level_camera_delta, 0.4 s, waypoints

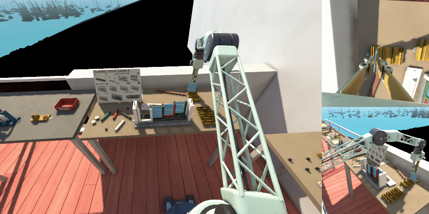R 319 652 1047, 0 100 0, -3 0 -100, 19. Base. Camera 783, 0 69 72, 100 0 0

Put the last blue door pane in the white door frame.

R500500500500500500481
